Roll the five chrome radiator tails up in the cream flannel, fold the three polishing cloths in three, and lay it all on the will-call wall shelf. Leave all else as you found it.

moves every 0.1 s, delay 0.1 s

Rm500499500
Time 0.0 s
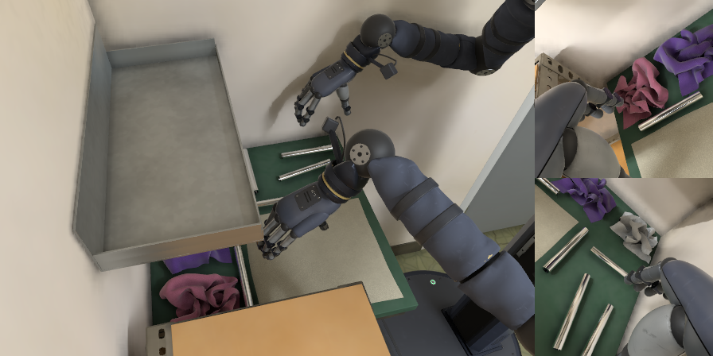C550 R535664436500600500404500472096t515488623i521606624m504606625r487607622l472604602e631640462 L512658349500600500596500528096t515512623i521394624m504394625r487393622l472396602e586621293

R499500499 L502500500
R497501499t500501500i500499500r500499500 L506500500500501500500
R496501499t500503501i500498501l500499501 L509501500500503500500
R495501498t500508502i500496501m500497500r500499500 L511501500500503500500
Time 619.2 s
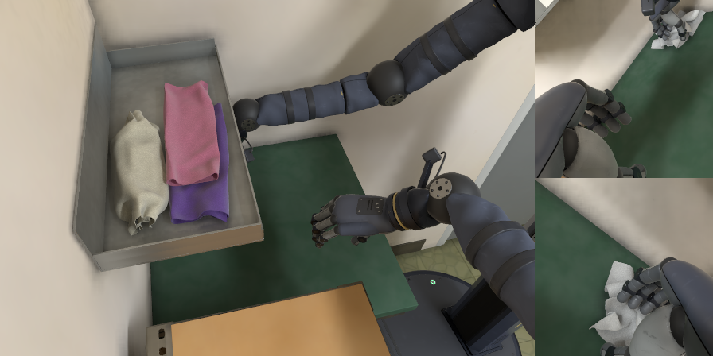C550 R461695409496600499402496480048t515515624i521578626m504578625r487579621l473581609e564633426 L533657348484599505594517472046t515483624i521423625m504423626r487422622l472420609e587596262

R499505500
R500505500
R500505500
R500505500
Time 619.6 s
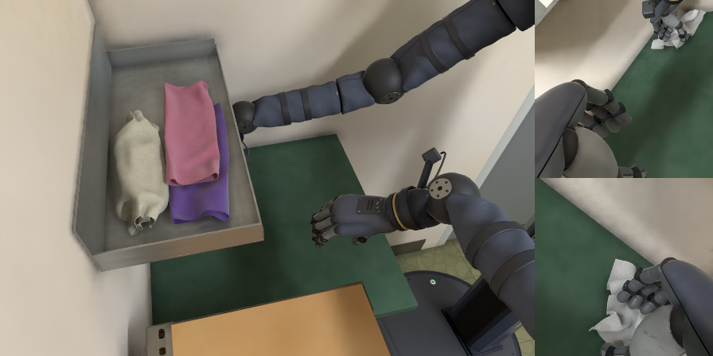C550 R461698409497600499402497480048t515515624i521578626m504578625r487579621l473581609e562631425 L533657348484599505594517472046t515483624i521423625m504423626r487422622l472420609e587596262

R500505500
R500505500
R501505500
R501504500
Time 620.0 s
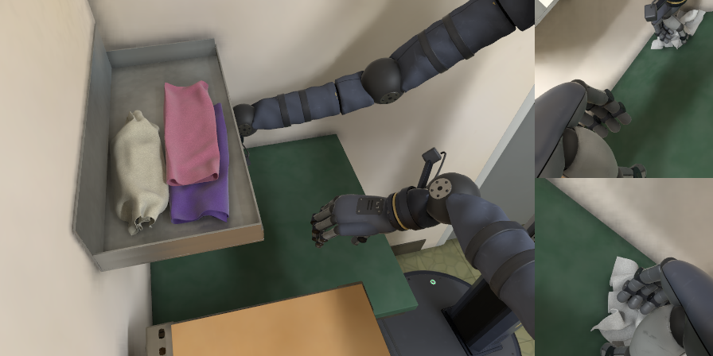C550 R460700409497600499402497480048t515515624i521578626m504578625r487579621l473581609e561630424 L533657348484599505594517472046t515483624i521423625m504423626r487422622l472420609e587596262

Rr500499500
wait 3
R500501500
hold
R500501500r500500501
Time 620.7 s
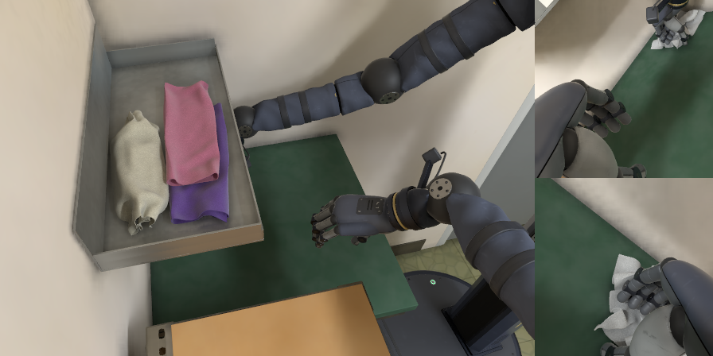C550 R461701409497600499402497480048t515515624i521578626m504578625r487578621l473581609e561630424 L533657348484599505594517472046t515483624i521423625m504423626r487422622l472420609e587596262

R500502500
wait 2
Ri501499499
R501502500
Rr500500499
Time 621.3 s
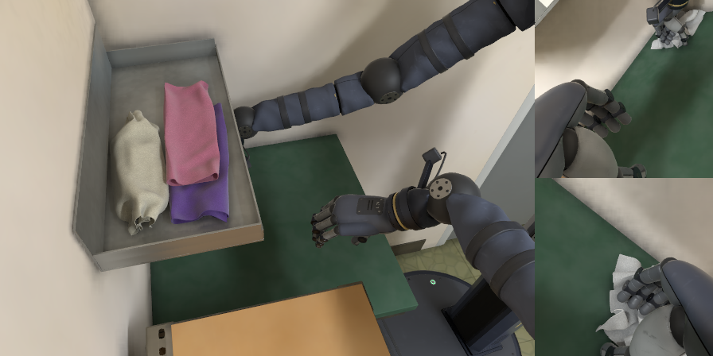C550 R461701409497600499402497480048t515515624i521578625m504578625r487578622l473581609e561630424 L533657348484599505594517472046t515483624i521423625m504423626r487422622l472420609e587596262

hold
R500500500i500500501
Rr500501500
Rt500503500i499500501r500495500l500494500
R501501500t500510499i499496500m500498500
R502501500t500505500m500496500r500496500l500496500
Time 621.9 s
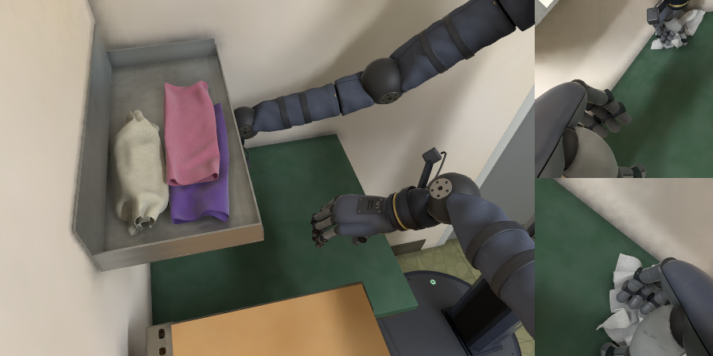C550 R461701409497600499402497480047t515516624i521577625m504578625r487578621l473580609e561630424 L533657348484599505594517472046t515483624i521423625m504423626r487422622l472420609e587596262

R502501501500500501500m500496500
Rt500501500i500496500m500496500r500497500l500498500
R502500501t500499500i500499500m500499500l500497500
Rt500508499i500496499m500499500r500496500l500496500
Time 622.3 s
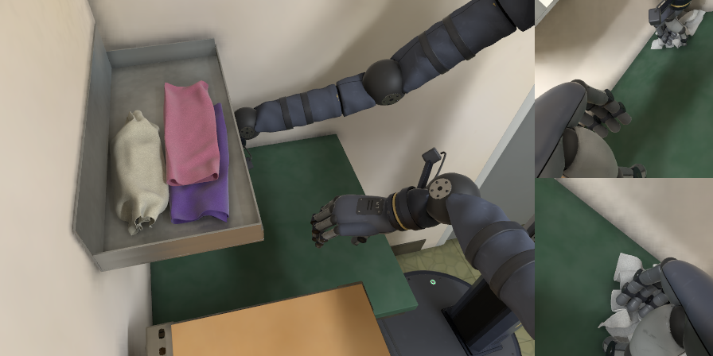C550 R461702409496600499402496480037t515522624i521573625m504574625r488573621l472575609e562631424 L533657348484599505594517472046t515483624i521423625m504423626r487422622l472420609e587596262

R502500500t501520495i500490498m500495499r500496500l500496500
R502500500t502523494i500488498m500494499
R502500500t503526490i500485496m500491498r500497500l500497500
R502500500500500501500t499490504i500503502m500499501r500497500l500497500
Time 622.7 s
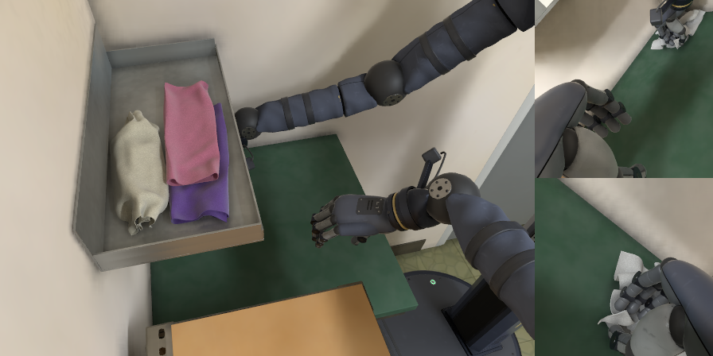C550 R462702409496600499402496480013t516539620i521564624m504569624r488568621l472570609e563632425 L533657348484599505594517472046t515483624i521423625m504423626r487422622l472420609e587596262

Rt498485506i500503502m500498501r500496500l500496500
R501500501t498483506i500506502m500498502
Rt500502500i500498500m500499500r500496500l500496500
Rt501517495i500492498m500497499r500496500l500496500
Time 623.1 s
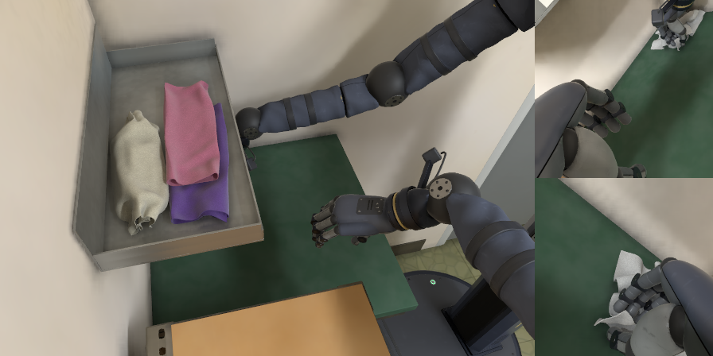C550 R463702409495600499402495480018t515531624i521564625m504566625r488564621l472567610e564633425 L533657348484599505594517472046t515483624i521423625m504423626r487422622l472420609e587596262

R500501500t502523492i500488496m500496498
Rt499493502i500502501m500499501r500502500l500502500
Rt499485504
Rt499482504i500506502
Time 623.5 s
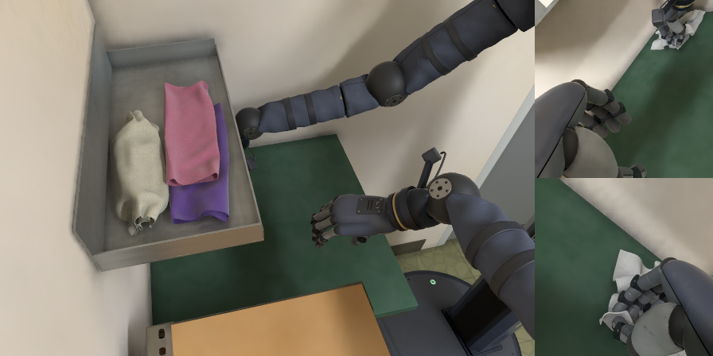C550 R463702409495600499402495480002t516543621i521559624m504563624r488561621l472563610e564633425 L533657348484599505594517472046t515483624i521423625m504423626r487422622l472420609e587596262

Rt500493502i500503501
Rt500496501i500501500
Ri500499500
hold
Rt500503499i500497499m500499499r500493500l500493500
Rt501508498i500495499m500497499
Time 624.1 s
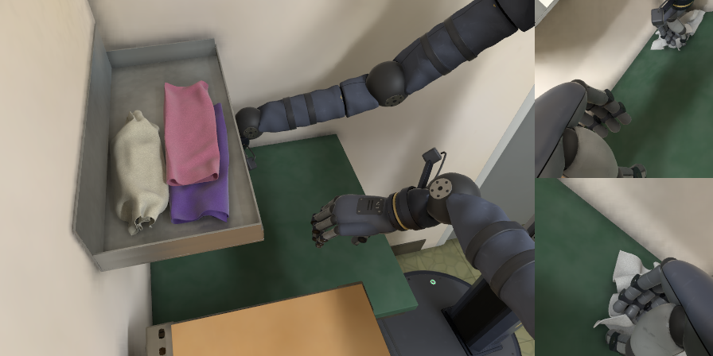C550 R463701409495600499402495480018t515530624i521564626m504563626r488564621l472566610e564633425 L533657348484599505594517472046t515483624i521423625m504423626r487422622l472420609e587596262

Rt501516495i500492497m500496498
Rt502524491i500489496m500494498
Rt502522491i499489496m500494498
Rt502516493
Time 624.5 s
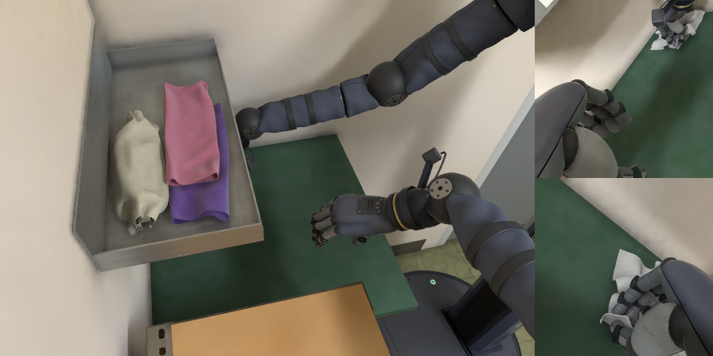C550 R463702409495600499402495480001t516543621i521557624m504560624r488557621l472559610e564633425 L533657348484599505594517472046t515483624i521423625m504423626r487422622l472420609e587596262

R501501500m500495498r500499500l500499500
Rt502513495r500498500l500498500
Rt502511496i500491497m501495499
R500502500t501508497i500492498m501496499
Rt501506498i500493498r500499500l501499500
R501502500t500504499i500494499m500497500r500499500
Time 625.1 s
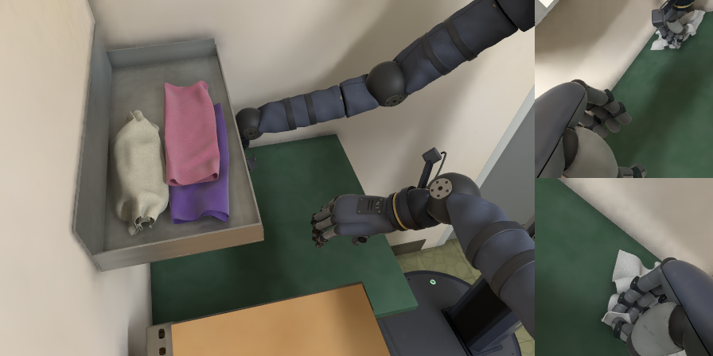C550 R463702409495600499402495480000t516543621i520558625m504559624r488555621l472557610e564633425 L533657348484598505594517472046t515483624i521423625m504423626r487422622l472420609e587596262

Rt501510496i500491497m500495499l500499500
Rt501512496r500499500
R501502500t503521490i499486494m500492497r500499500l500499500
R501501500t503525487i499483493m500491496
Rm501490496r500499500l500499500
Rt504525486
Ri499482492r500499500l500499500
R501500500t503525486i499481492r500499500l500499500
Rm500490496
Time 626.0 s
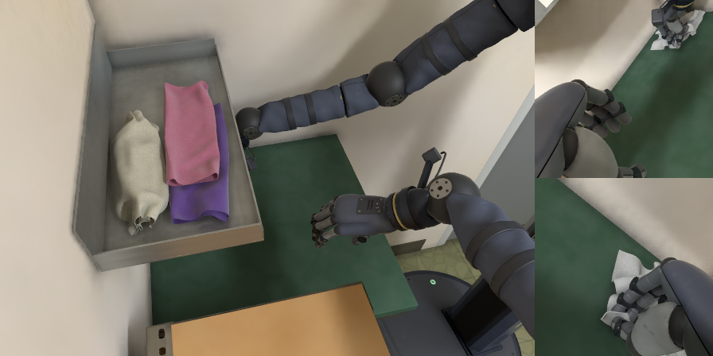C550 R463702409495600499402495480000t516544622i521558625m504558625r488553622l472555610e564633425 L533657348484599505594517472046t515483624i521423625m504423626r487422622l472420609e587596262

hold
Rt503525487l500499500
Rr500499500
Rm501489496
R502500500 L500499500
R504498501 L501497499
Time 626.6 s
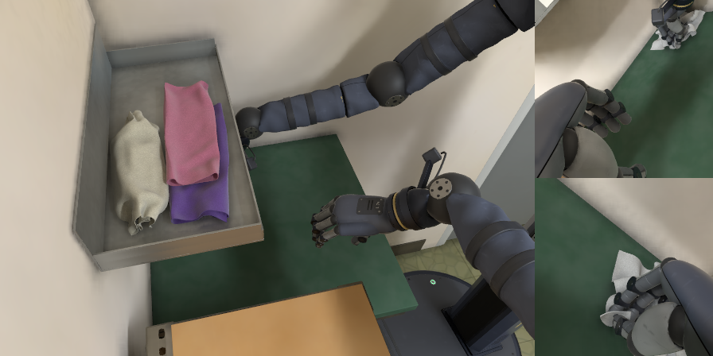C550 R463701409495600499402495480000t516546621i524556625m504558625r488552622l472554610e565633426 L533657348484599505594517472046t515483624i521423625m504423626r487422622l472420609e587596262

R506497501t504524487m501489495r500499500l500499500 L502495498500499500500
R507495501500500501500 L503494497
R508494501t504524487 L504492497500499501500
R511494501 L505490497500498501500
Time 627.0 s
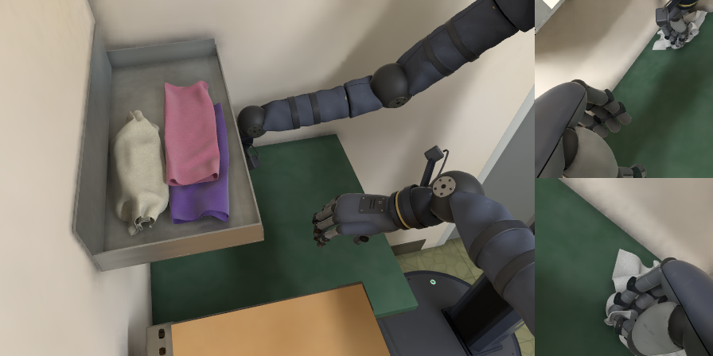C550 R465700409494600499402494480000t516547621i524556625m504557626r488551622l472553610e568636427 L533655347484599505595517473046t515483624i521423625m504423626r487422622l472420609e587595261

R513494500499500501500 L505489496500498501500
R515495500i495482493m500489495 L506488495500498501500
R517496500 L506486495500498501500
R519498500i497481492 L506486495500498501500
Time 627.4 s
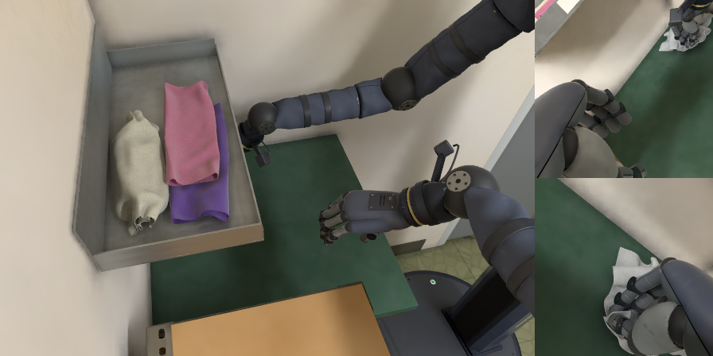C550 R471698410493600498402493480000t515547621i522556625m504557626r488551621l472553610e575640430 L536651345482598505595519475046t515483624i521423625m504423626r487422622l472420609e589594259

R521499500500499500500t507525487r500499500l500499500 L506487495500498501500
R524499500i502480492 L506487494500498501500e502492495
R525499499500499500500i502480491 L506488493500497501500e502491494
R526499499 L506490492
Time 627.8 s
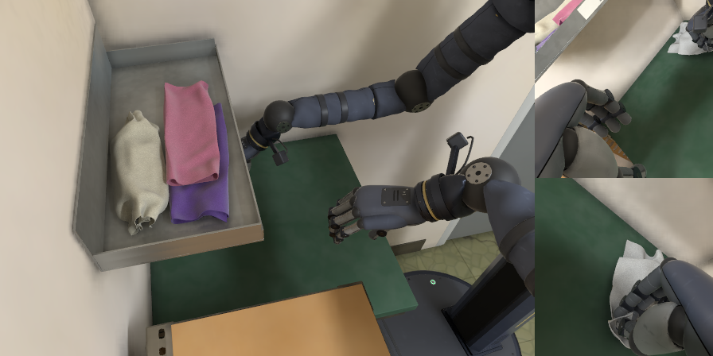C550 R480697410493600498402493480000t511547621i517557625m503557626r488550622l472552610e584645434 L538644343480598504595521479046t515483624i521422625m504423626r487422622l472420609e590591257

R526499499500499500500i500479491m502488494 L506492489500498500500
R526499499i493487494l500499500 L506493487500498500500
R526499498500499499500 L505493487500498501500
R526499496i499485493 L505493487
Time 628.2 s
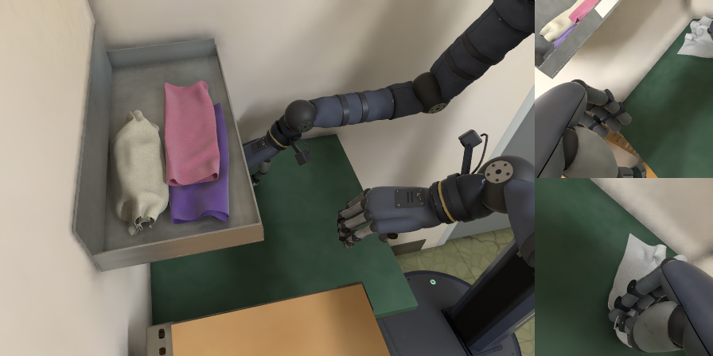C550 R492696409493600499403493478000t511551620i521552624m503559627r488550621l472552610e595648437 L541641338479598504596521482046t515483624i521423625m504423626r487422622l472420609e593589253

R525500494500499500500 L505494487500498501500
R524500491500498500500r500499500 L505494486
R524500489i495488494 L506494486500498500500
R524500488500499500500 L505494486
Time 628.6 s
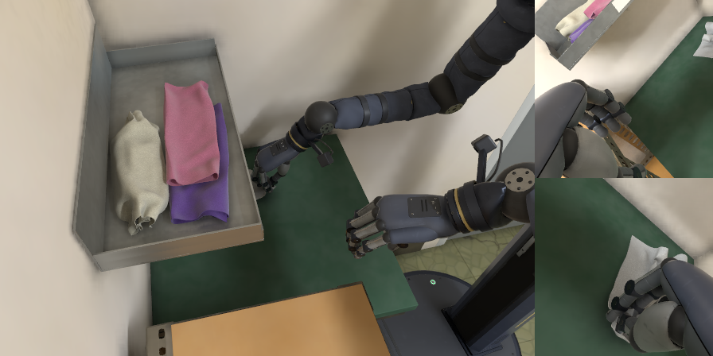C550 R503696407493600498403493476000t513552620i525549624m504559627r488549621l472551610e605650439 L543638332477597503596523484046t515483624i521422625m504423626r487422622l472420609e597587248

R523501488500499500500 L505494488501499501500e511493490
R523501488500498499500i497487493 L504495489501498501500
R524500488 L504496490
R523500488500499500500 L503496492500499500500
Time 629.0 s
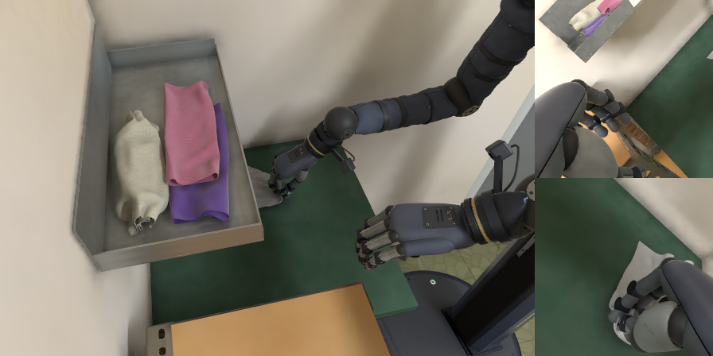C550 R513696401493600498404493474000t512552620i522550624m503559627r488549621l472551610e614651438 L545635327476597504596524487046t515483624i521422625m504423626r487422622l472420609e602585244

R522500487500499500500 L502497494
R521500486500499500500e514499505 L502497495
R520501484499498500500e510498507 L501498496
R517501482e510499499 L500499499500499500500
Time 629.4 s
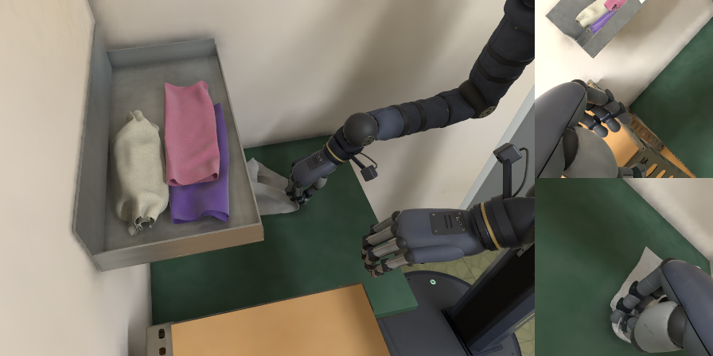C550 R523696395493600498404493473000t510553619i520550624m503561628r488549621l472551610e622651437 L546634323476597503596524488046t515483624i521422625m504423626r487422622l472420609e605584241

R516501480499499499500e508500495
R515500478499498499500e504500499
R514501478499498500500e501500503
R514501479499498500500e499499505
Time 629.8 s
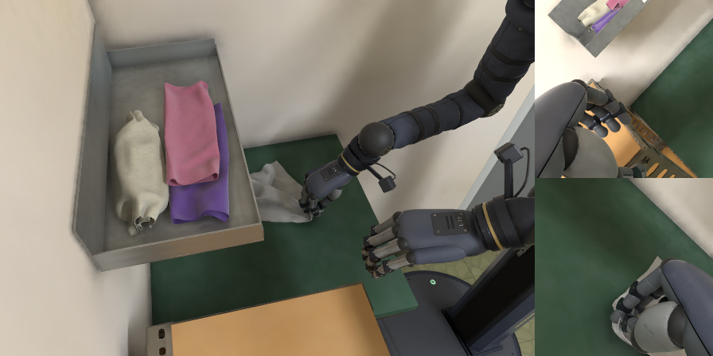C550 R531696386494600497405493471000t510553619i520550624m503561628r488549621l472551610e626651437 L546633323476597503596524489046t515483624i521422625m504423626r487422622l472420609e605584241

R514501478e500500500
R514501478499499499500e501501496
R513501477498498499500e498501498
R511501477e497501497
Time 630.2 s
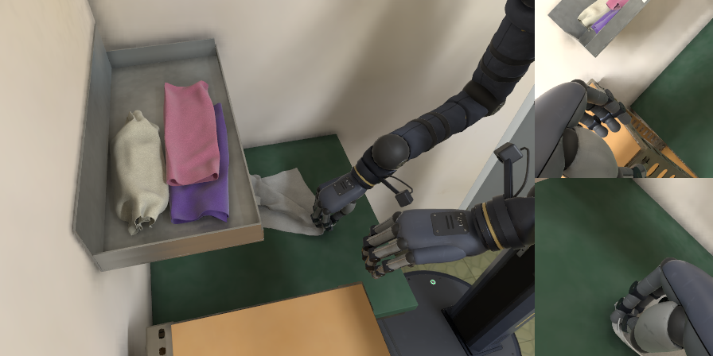C550 R537697377494600495405493469000t509553619i520550624m503561628r488549621l472551610e626651437 L546633323476597503596524489046t515483624i521422625m504423626r487422622l472420609e605584241

R509501478499499500500e496501495
R508501479499498499500e493501497
R506501481499498499500e493501497
R505501483e493501496
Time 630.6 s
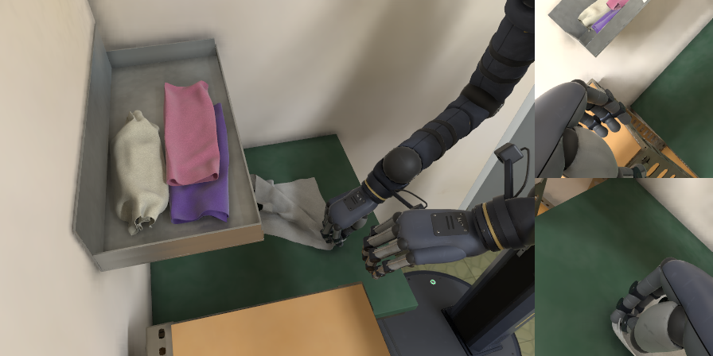C550 R541697367495600494406493466000t509553619i520550624m503561628r488549621l472551610e624651435 L546633323476597503596524489046t515483624i521422625m504423626r487422622l472420609e605584241

R505500484499499500500e491501499
R505501485499499500500e491501500
R504501488499499499500e494501498
R503500489e495500497
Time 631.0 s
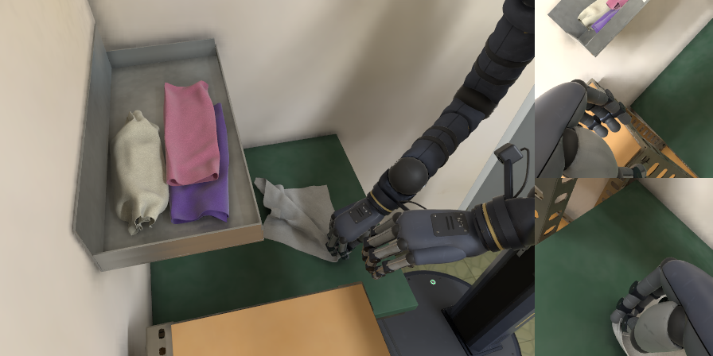C550 R544698360496600492407493465000t509553619i520550624m503561628r488549621l472551610e620652434 L546634323476597503596524489046t515483624i521422625m504423626r487422622l472420609e605584241

R503500490499499500500e494500499
R503500493e494500502
R502501495e494500502
hold
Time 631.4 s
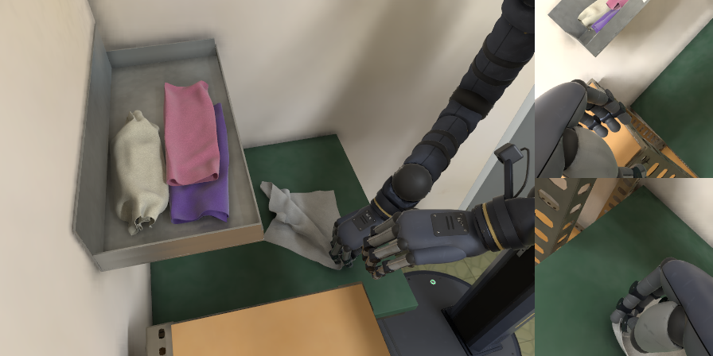C550 R545698355496600491407493464000t510553619i520550624m503561628r488549621l472551610e617652434 L546633323476597503596524489046t515483624i521422625m504423626r487422622l472420609e605584241

R500500500
hold
hold
hold
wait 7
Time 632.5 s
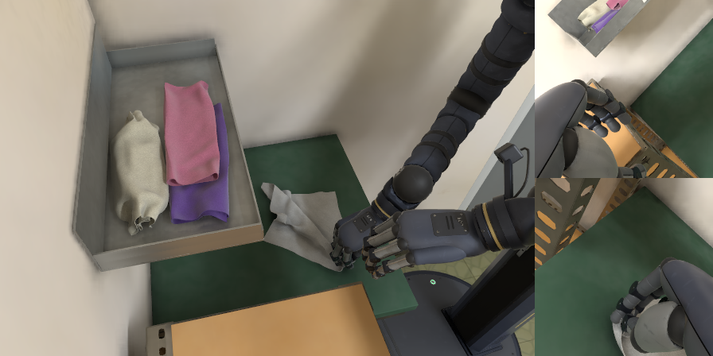C550 R545698355496600491407493464000t510553619i520550624m503561628r488549621l472551610e617652434 L546633323476597503596524489046t515483624i521422625m504423626r487422622l472420609e605584241

hold
hold
hold
hold
Rt509518490
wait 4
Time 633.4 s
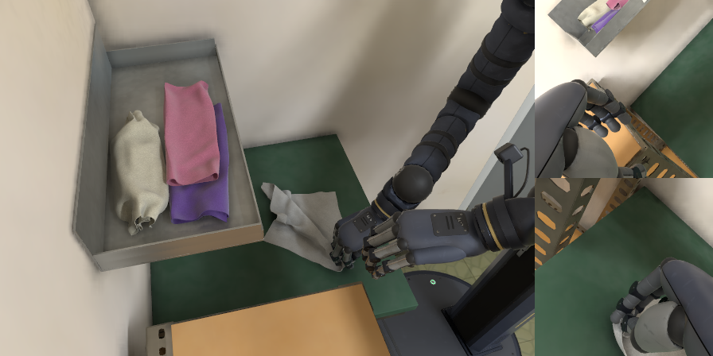C550 R545698355496600491407493464000t509553619i520550623m503561628r488549621l472551610e617652434 L546633323476597503596524489046t515483624i521422625m504423626r487422622l472420609e605584241

hold
hold
hold
hold
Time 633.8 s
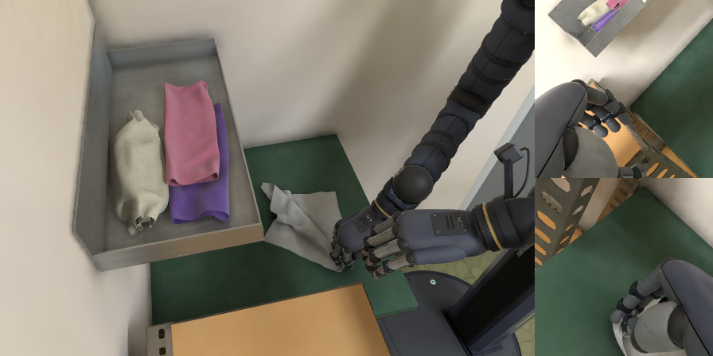C550 R545698355496600491407493464000t509553619i520550623m503561628r488549621l472551610e617652434 L546633323476597503596524489046t515483624i521422625m504423626r487422622l472420609e605584241

hold
hold
hold
hold
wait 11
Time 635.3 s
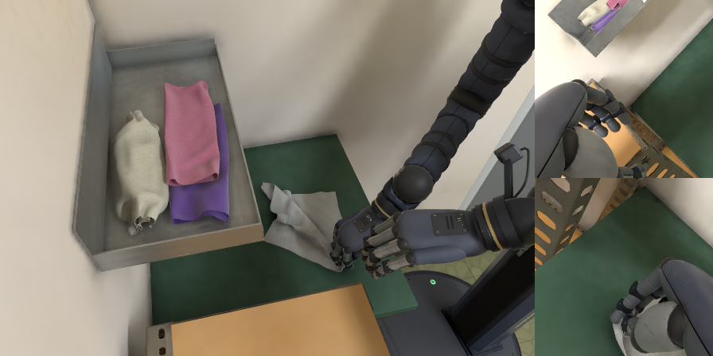C550 R545698355496600491407493464000t509553619i520550623m503561628r488549621l472551610e617652434 L546633323476597503596524489046t515483624i521422625m504423626r487422622l472420609e605584241

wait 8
Rt509516492i500488495r500501500
Rt508505498i500495498m501489495r500504500l500503500
Rt506490504i501504501m501494497r500507500l501506500
Rt505484506i500508502m500496498r500508500l500506500
Rt507482506i500509502m500495497l500505500
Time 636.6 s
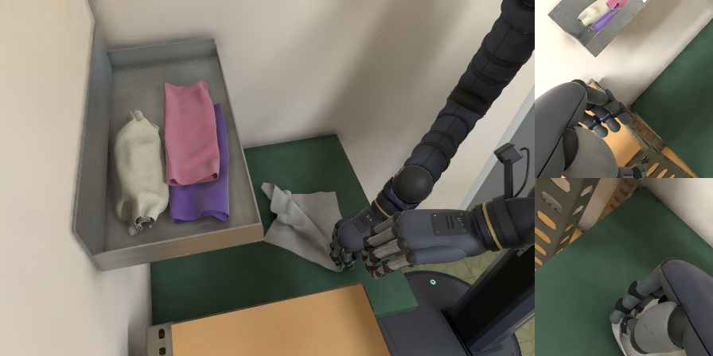C550 R545698355496600491407493464000t509551619i521550623m504561628r488554621l473555610e617652434 L546633323476597503596524489046t515483624i521422625m504423626r487422622l472420609e605584241

Rt508482506i500508502m500495497l500504500
Rt504490502i500506501m500501499r500503500l500505500
Rt500497500i500502500m500503500
Rt498501499
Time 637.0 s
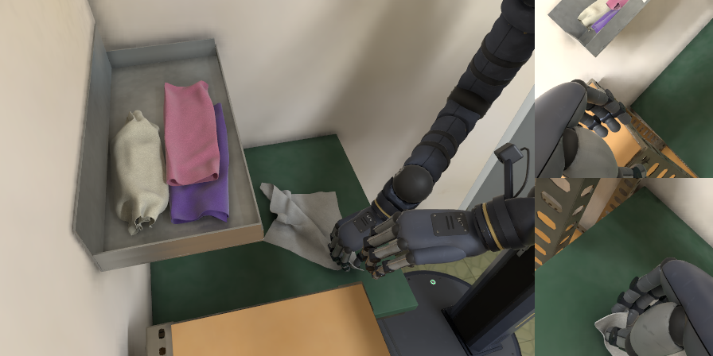C550 R545698355496600491407493464012t517532626i521560626m504557625r488559621l472561610e617652434 L546633323476597503596524489046t515483624i521422625m504423626r487422622l472420609e605584241

hold
Rt499499499i500502500m500503500r500503500l500503500
hold
hold
Rt500499500
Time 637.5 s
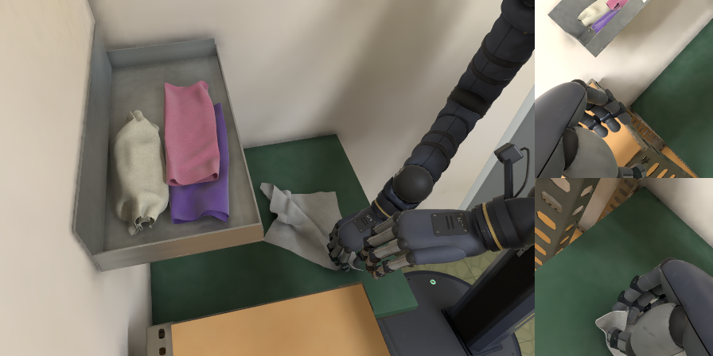C550 R545698355496600491407493464014t515532624i521561626m504561625r488562621l472564610e617652434 L546633323476597503596524489046t515483624i521422625m504423626r487422622l472420609e605584241

Rt500497500i500503500m500503500r500503500l500503500
hold
R500501500
hold
R500500500t500497500i500503500m500503500r500503500l500503500
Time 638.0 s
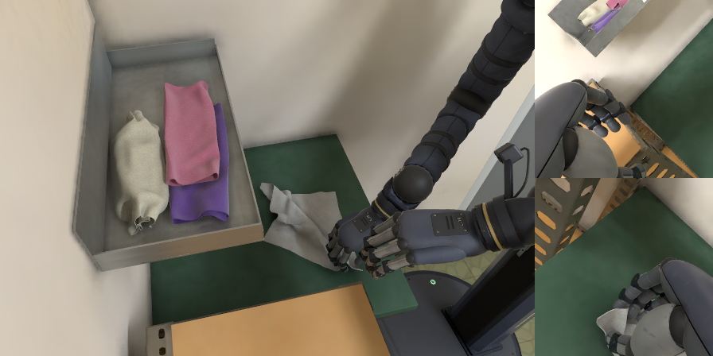C550 R545698355496600491407493464020t515529624i521565626m504565625r488565621l472567610e617652434 L546633323476597503596524489046t515483624i521422625m504423626r487422622l472420609e605584241

hold
hold
hold
Rt500497500i500503500m500503500r500503500l500503500
hold
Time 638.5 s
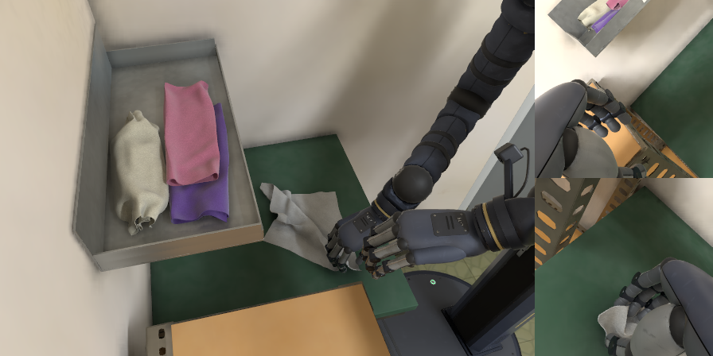C550 R545698355496600491407493464026t515526624i521567626m504567625r488568621l472570610e617652434 L546633323476597503596524489046t515483624i521422625m504423626r487422622l472420609e605584241

hold
hold
R500498500t500498500i500502500m500502500r500501500l500501500
R500493501
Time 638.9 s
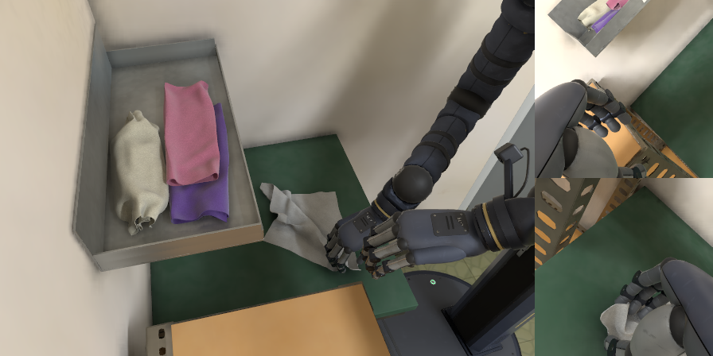C550 R545698355496600491407493464031t515524624i521570626m504570625r488571621l472573610e617652434 L546633323476597503596524489046t515483624i521422625m504423626r487422622l472420609e605584241

R499488501501500500500t500497501i500503500m500503500r500503500l500503500
R499487501r500502500
R499487501t501497500i500502500m500502500r500503500l500503500
R499487502501500501500
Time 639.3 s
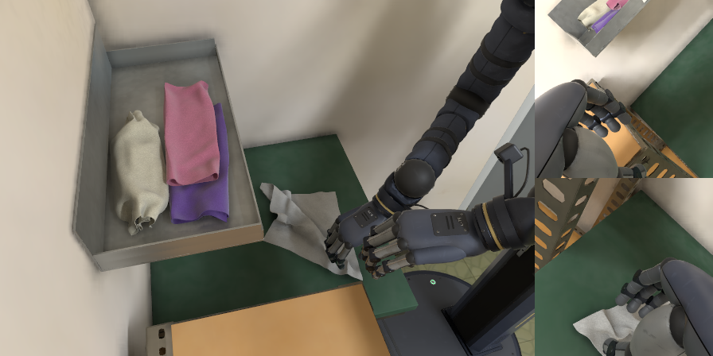C550 R545693355496600492407493464038t514521625i521573626m504573625r487573621l472576610e616652434 L546633323476597503596524489046t515483624i521422625m504423626r487422622l472420609e605584241

R498488504i500502500m500502500r500502500l500502500
R497490508501501500500t500499500
R496492512501501499500t500498500r500501500
R496493513i500501500r500501500
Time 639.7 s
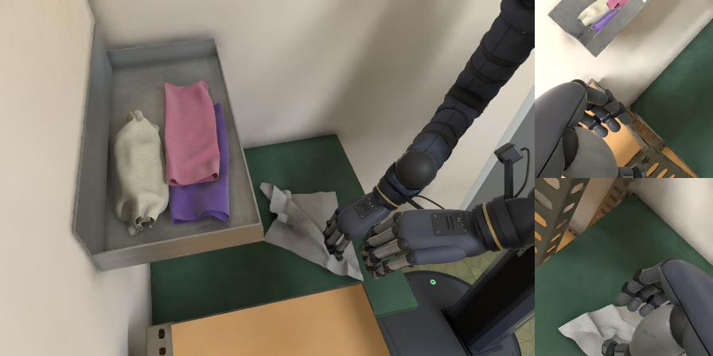C550 R544688358495600493407493465041t515519624i521575626m503575625r487576621l472578610e616652435 L546633323476597503596524489046t515483624i521422625m504423626r487422622l472420609e605584241

R496493513501501499500i500501500m501501500r500502500l500502500
R496493514t500499500
R496493514501501500500t500499500i500501500m500502500
R496497515t500499500i500501500
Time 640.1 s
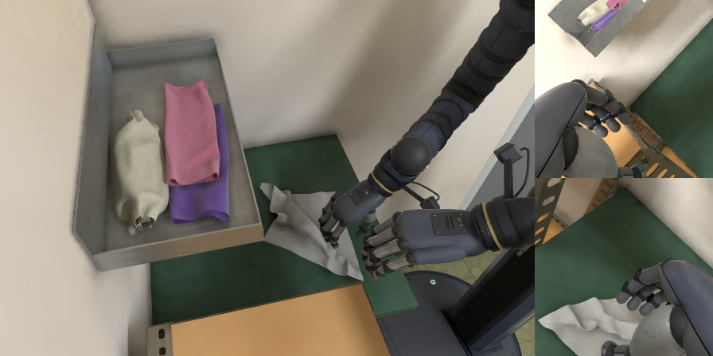C550 R542685364496600494406495466044t515517624i521576626m504576625r487577621l472579610e614651439 L546633323476597503596524489046t515483624i521422625m504423626r487422622l472420609e605584241

R497500516501500500500t500498500i500502500r500501500l500501500
R497500516501501501500
R496500516501501501500t500498500i500502500m500501500r500502500l500502500
R496500516
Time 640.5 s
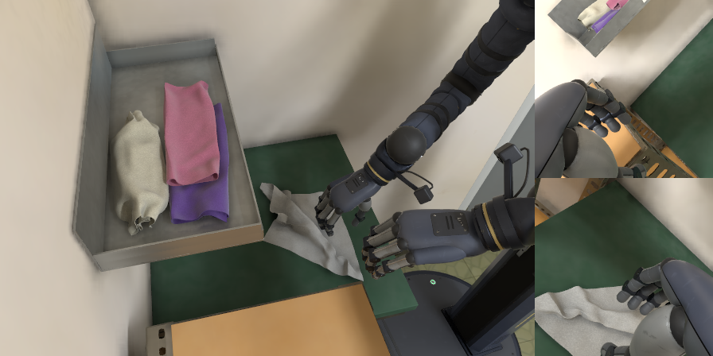C550 R540685371496600496406494467047t515516624i521578626m504578625r487578621l472580610e615649444 L546633323476597503596524489046t515483624i521422625m504423626r487422622l472420609e605584241

R496500516501500500500m500502500
R496500516502501500500t500499500r500501500
R497500513
R499500507
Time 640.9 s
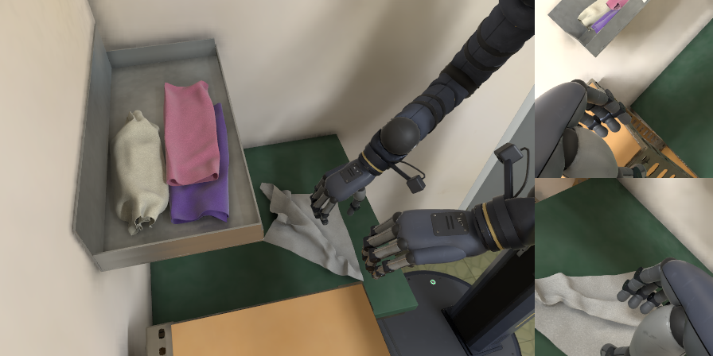C550 R538685378495600498406495467050t515515624i521579626m504579625r487580621l472582610e615647449 L546633323476597503596524489046t515483624i521422625m504423626r487422622l472420609e605584241

hold
hold
hold
hold
Re511505489
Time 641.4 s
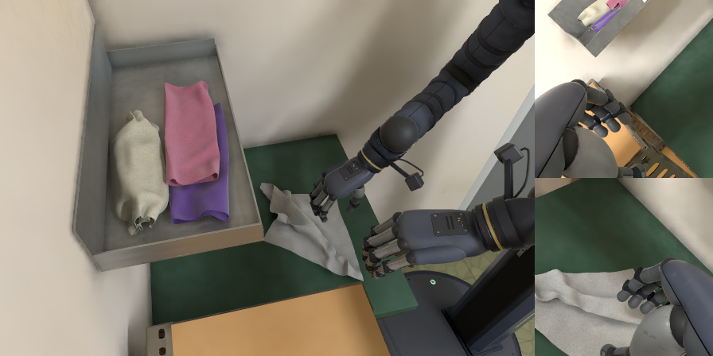C550 R538685379495600498406495467050t515514624i521579626m504580625r487580621l472582610e615647450 L546633323476597503596524489046t515483624i521422625m504423626r487422622l472420609e605584241

Re520509478
Re522508475
Re520506476 L501500499
hold
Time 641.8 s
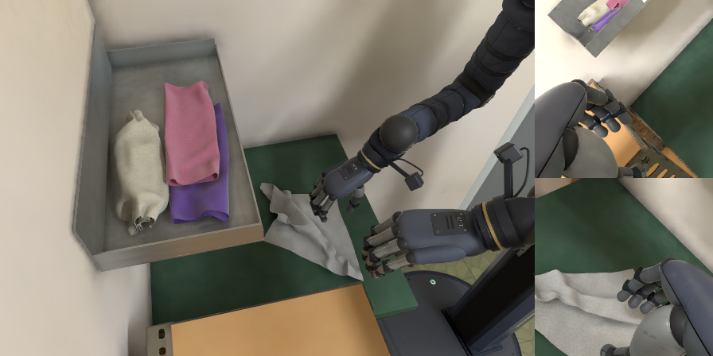C550 R538685379495600498406495467050t515514624i521579626m504580625r487580621l472582610e622650443 L546633323476597503596524489046t515483624i521422625m504423626r487422622l472420609e605584241

hold
hold
hold
hold
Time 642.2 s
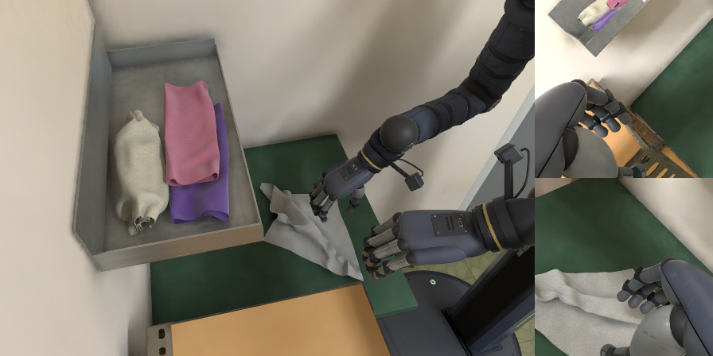C550 R538685379495600498406495467050t515514624i521579626m504580625r487580621l472582610e624650439 L546634323476597503596524489046t515483624i521422625m504423626r487422622l472420609e605584241

R500499501 L501501503
R500500502 L502503507499501500500t500501500m500499500
R500501504 L502504511499501499500
R499501506501500500500 L503505514500501498500
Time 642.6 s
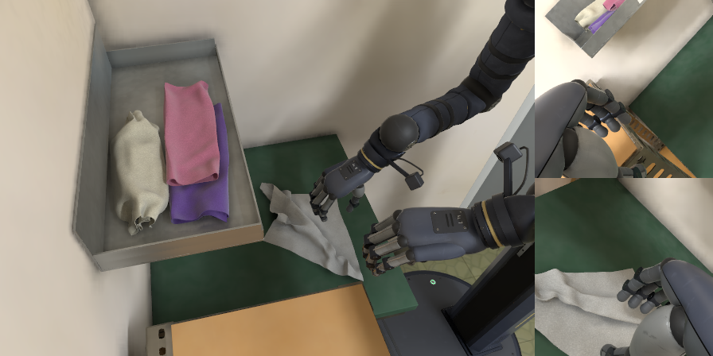C550 R538685380495600498406495467050t515514624i521579626m504580625r487580621l472582610e624650440 L547634325476597503596524488046t514484624i521422625m504422626r487422622l472420609e604584242

R499500508 L504506517500501498500
R499500508 L504507519499501498500
R500500509501500501500 L505509522499501497500e481507517
R499500510 L505512523500501497500i500499500r500499500l500499500e481506519
